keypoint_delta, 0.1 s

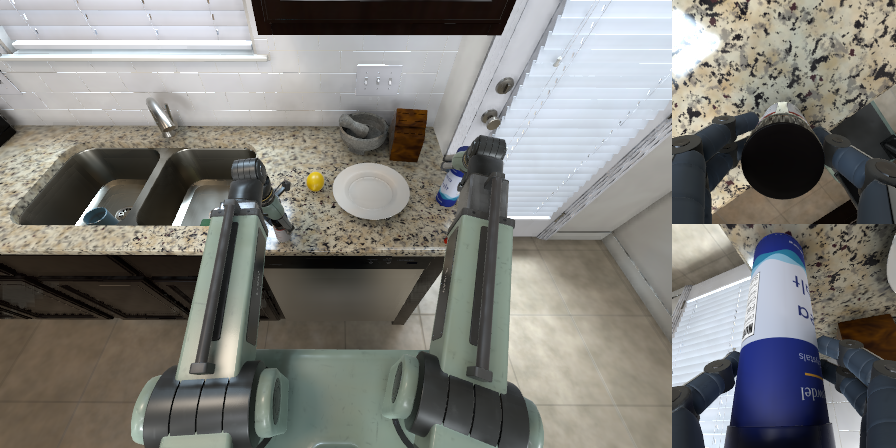R 383 578 627, 21 77 61, -94 0 33, 61, tips 0 -43 145, 12 35 146, -12 35 146. L -164 660 472, 11 99 13, 76 0 -65, 44, tips 0 31 145, 12 -30 146, -12 -30 147. Camera 727, 0 81 58, 100 0 0

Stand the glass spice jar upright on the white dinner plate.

R500500500485500505515500494t500514498i500488498m500489498 L500500500486500512513500488t500484496i500511497m500511497
